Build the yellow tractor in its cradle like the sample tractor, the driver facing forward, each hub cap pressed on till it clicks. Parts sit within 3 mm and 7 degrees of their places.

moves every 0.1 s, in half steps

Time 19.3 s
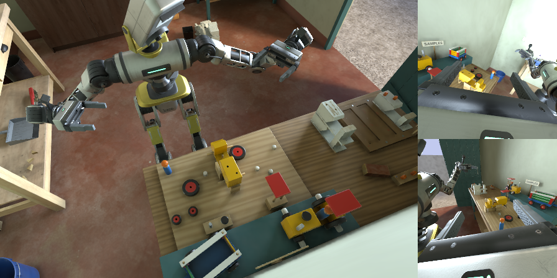C558 R400655375600507496497479402110e330703425 L548640404428507431431496572110e558691477

hold
B500500503
B500500511
B500500523
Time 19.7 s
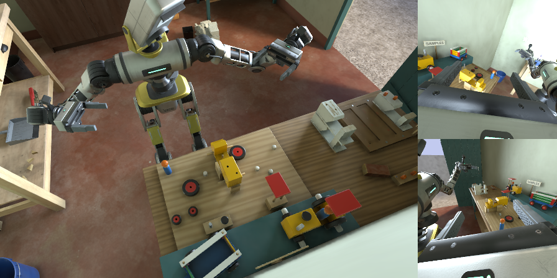C558 R402655374600507498500479402110e330703423 L549640406430507429429496570110e558691479

L500500502 B501500535
R502500500 B501500545
B501500553
L500500502 B501500561
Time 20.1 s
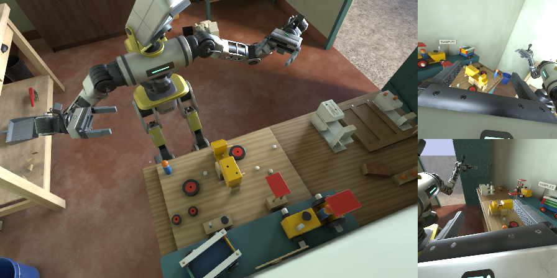C558 R415655370599507513514479403110e336703409 L556640423441507420419496559110e554691494

B501500567
B501500572
B502500575
B502500577
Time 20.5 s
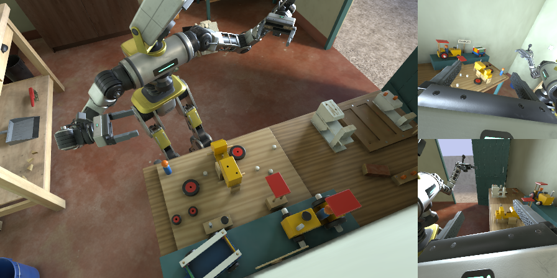C558 R436655367594507534535479409110e350703388 L561640450460507409408496540110e544691518

R502500500 B501500577
B501500574
B501500570
B501500565
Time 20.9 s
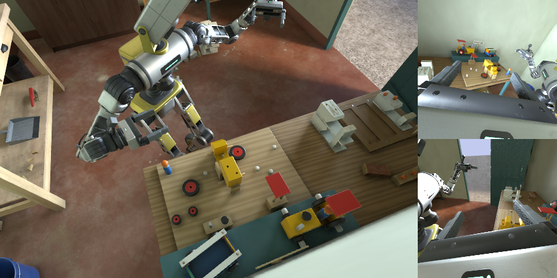C558 R457655369584507555555479419110e368703369 L561640478482507402402496518110e528691541

L500500500 B501500558
R498500500 B501500549
R498500498 B501500539
L500500498 B501500529
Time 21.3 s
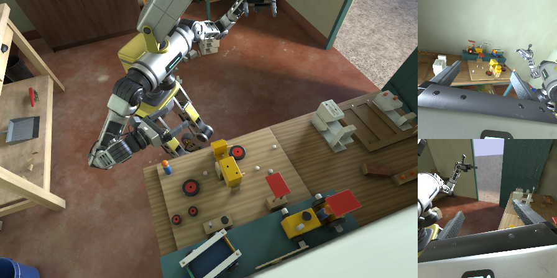C558 R470655372575507566566479427110e383703360 L557640495496507400400496504110e514691553

L502500498 B500500518
L502500498 B501500508
R498500498 L500500498 B510500501
B525500499
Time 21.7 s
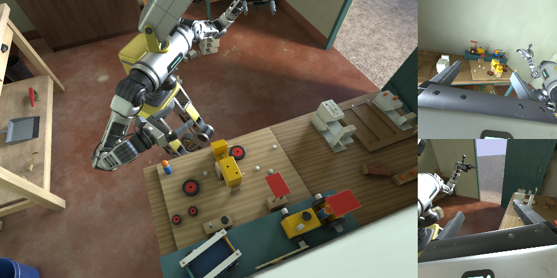C558 R473655371574507567567479429110e388703357 L558639496498507400400496502110e513691555

B537500499
B541500499
B534500499
B519500500
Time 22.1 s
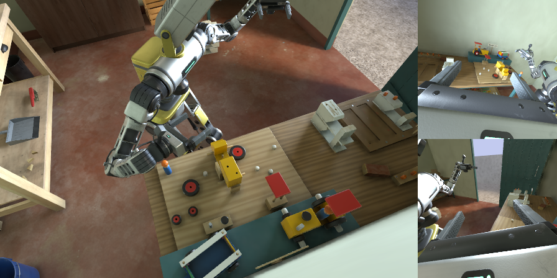C558 R488655363574507567567479429110e402703350 L573640487498507400400495502110e527691547

B505500497
B499500488
B498500476
B500500465
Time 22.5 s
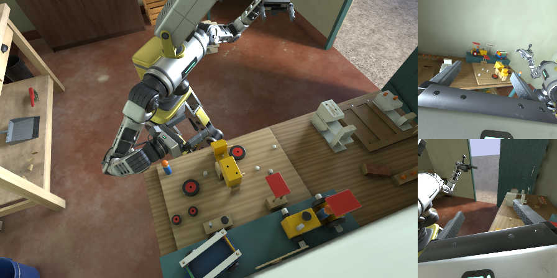C558 R483655362577507563563479425110e399703351 L575640482493507401400496507110e532691544

L502500498 B501500454
B501500445
R498500500 L500500498 B501500437
R498500500 B502500431
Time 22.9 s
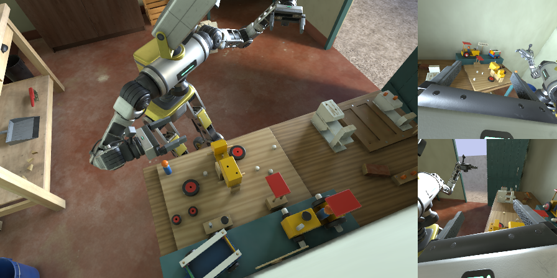C558 R468655358587507549549479415110e384704361 L579640460475507403403496525110e546691530

L500500498 B502500427
B502500425
B501500424
B501500425
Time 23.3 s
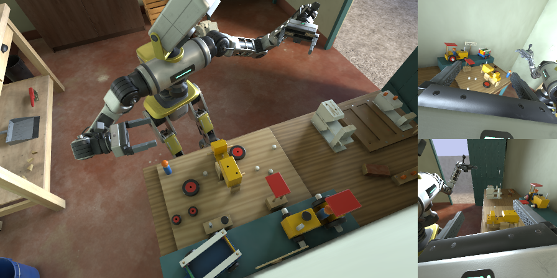C558 R447655357596507527528479406110e367704379 L579640430453507412412496546110e563691506

B501500428
R500500500 B502500433
B501500440
B501500448
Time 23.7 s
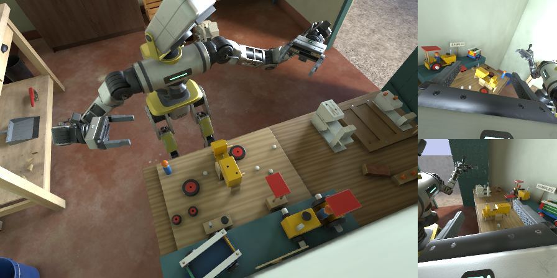C558 R429655360599507508509479403110e355704399 L573640405437507423422496563110e573691482

B501500458
L502500502 B501500468
R502500500 L502500502 B500500480
B500500491
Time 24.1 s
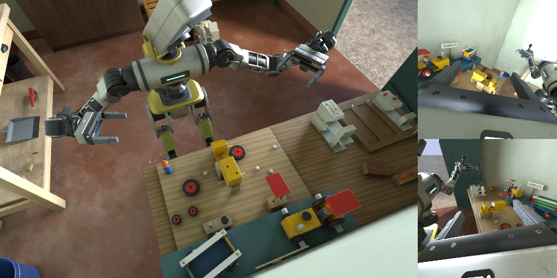C558 R422655362600507499501479402110e350704409 L569640395430507428428496569110e576691470

R502500500 L501500504
hold
hold
hold
hold
